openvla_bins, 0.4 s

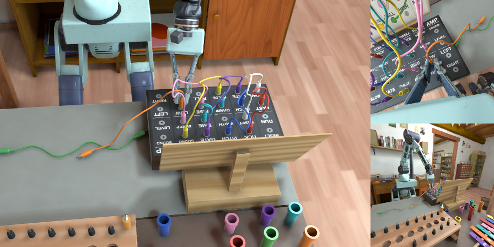R -10 -74 1164, -7 95 30, -100 -7 0, 11. Base. Camera 933, 5 -65 -76

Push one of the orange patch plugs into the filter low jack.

128 134 136 128 128 128 0 128 128 128
